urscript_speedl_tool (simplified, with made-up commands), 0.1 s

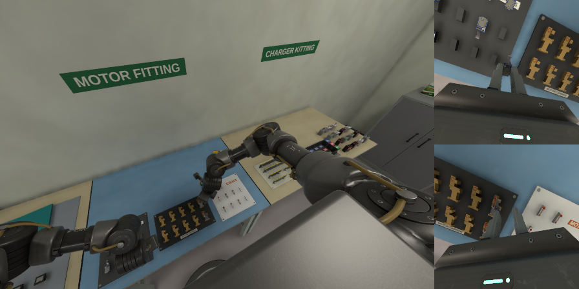R -66 750 347, -21 97 11, 46 0 89, 26. L -295 749 125, -18 95 26, 82 0 58, 18. Base. Camera 797, 0 71 71, 100 0 0

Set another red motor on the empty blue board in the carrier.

right: speedl(in_tool([-0.150, 0.081, -0.042, 0.01, 0.01, -0.10]), a=5)
right: rq_move(195)
left: speedl(in_tool([-0.015, 0.215, -0.006, -0.04, -0.01, 0.13]), a=5)
left: rq_move(218)
set_base([0.000, 0.000, 0.00])
